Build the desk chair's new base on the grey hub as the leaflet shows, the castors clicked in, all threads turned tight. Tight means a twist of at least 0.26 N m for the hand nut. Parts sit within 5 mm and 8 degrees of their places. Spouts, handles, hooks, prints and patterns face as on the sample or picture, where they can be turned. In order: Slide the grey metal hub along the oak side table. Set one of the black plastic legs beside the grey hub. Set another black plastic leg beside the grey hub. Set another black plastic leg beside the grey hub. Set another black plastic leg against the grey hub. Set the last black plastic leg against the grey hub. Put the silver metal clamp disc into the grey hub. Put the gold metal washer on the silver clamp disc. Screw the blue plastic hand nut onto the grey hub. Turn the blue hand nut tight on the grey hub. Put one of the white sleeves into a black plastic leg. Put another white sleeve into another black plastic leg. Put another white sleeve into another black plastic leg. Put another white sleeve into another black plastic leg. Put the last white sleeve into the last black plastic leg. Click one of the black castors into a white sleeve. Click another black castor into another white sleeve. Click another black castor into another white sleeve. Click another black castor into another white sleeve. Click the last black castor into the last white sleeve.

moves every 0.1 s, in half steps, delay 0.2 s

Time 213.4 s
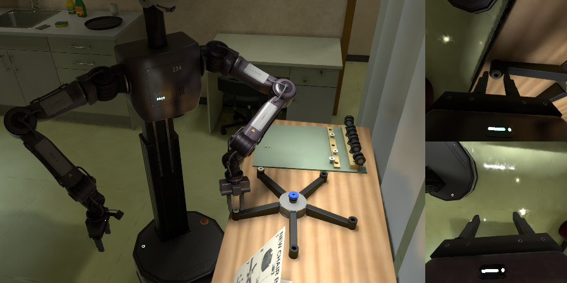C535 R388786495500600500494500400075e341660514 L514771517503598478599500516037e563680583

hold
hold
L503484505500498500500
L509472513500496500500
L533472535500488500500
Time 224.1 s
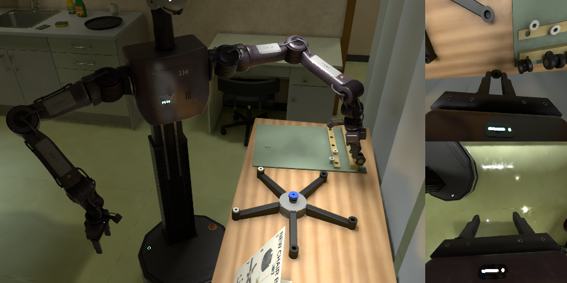C535 R387786492500600500485500401075e342660515 L639747559520598490543500590023e581655618

L476522405500512498500
L477524403500512500500e505530421
L477524403500512500500
L477524403499512498500
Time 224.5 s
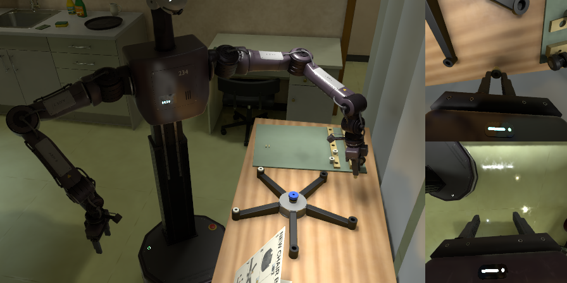C535 R387786492500600500485500401075e342660515 L634752537519597489551500586023e583662603

L476526407500512500500
L477524410500512500500
L480522415498510500500
L482520430499508498500
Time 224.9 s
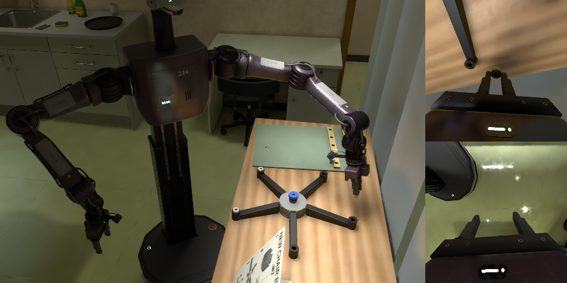C535 R387786492500600500485500401075e342660515 L629758516518598487559500581023e580668584

L484514447500508498500
L490508467
L494504482500502500500
L496500493
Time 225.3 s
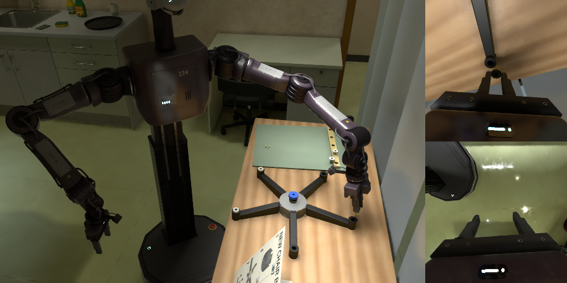C535 R387786492500600500485500401075e342660515 L626762501517597486564500577023e575671570

hold
L499498504498500500500
hold
hold
